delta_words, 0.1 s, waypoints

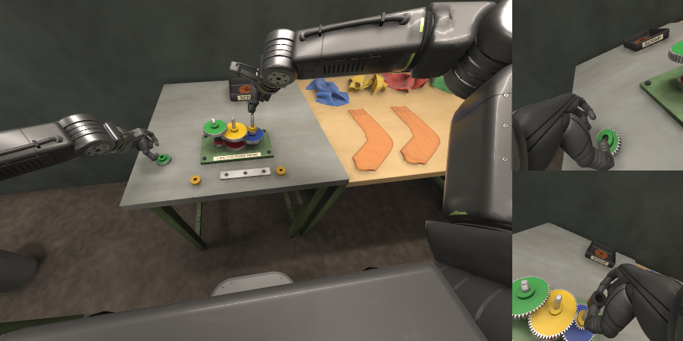R -14 296 451, -30 96 1, 4 0 100, 11, tips 15 23 91, 15 54 92, 5 38 53, -8 35 47, -18 35 43. L -313 404 376, 28 96 9, 30 0 -95, 23, tips 14 -15 91, 13 -64 92, 6 -37 62, -8 -34 55, -18 -33 50. Base. Camera 453, 0 80 59, 100 0 0

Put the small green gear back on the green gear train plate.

R down 11 away 1 cw 1 close 11t500515492i503485491m500500501r500500500l500500500 L down 23 ccw 1 open 1t500500500i500500500m500500500r500500500l500500500 B500500500
